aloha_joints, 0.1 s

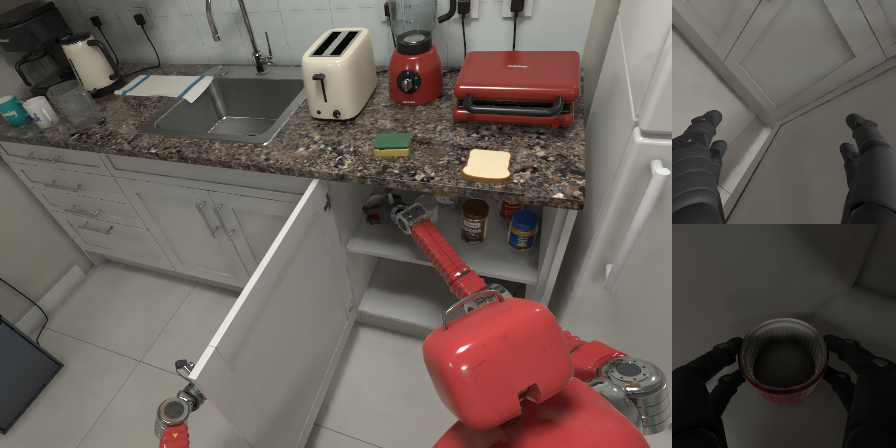R joints 96 -4 -4 45 -2 -46 94, 1013 -172 75, 88 5 -47, 5 -100 0, 81, tips 18 -49 147, 18 48 147, -18 46 147, -18 -46 146. L joints 71 71 -41 80 -45 43 -111, 744 441 36, 68 -62 -40, -23 -69 68, 126, tips 18 74 147, 18 -74 147, -18 -74 147, -18 74 147. Torso joints 16. Camera 21 250 1054, 70 -18 -69, -39 -90 -16
[1.233, 1.247, -0.707, 1.400, -0.787, 0.757, -1.933, 1.00, 0.018, 0.074, 0.147, 0.018, -0.074, 0.147, -0.018, -0.074, 0.147, -0.018, 0.074, 0.147, 1.669, -0.074, -0.061, 0.788, -0.037, -0.801, 1.636, 0.65, 0.018, -0.049, 0.147, 0.018, 0.048, 0.147, -0.018, 0.046, 0.147, -0.018, -0.046, 0.146, 0.016]

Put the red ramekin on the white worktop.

[1.232, 1.249, -0.706, 1.403, -0.786, 0.756, -1.933, 1.00, 0.018, 0.074, 0.147, 0.018, -0.074, 0.147, -0.018, -0.074, 0.147, -0.018, 0.074, 0.147, 1.534, -0.077, -0.075, 1.076, -0.005, -0.954, 1.598, 0.53, 0.018, -0.028, 0.145, 0.018, 0.016, 0.142, -0.018, 0.013, 0.141, -0.018, -0.014, 0.140, 0.015]
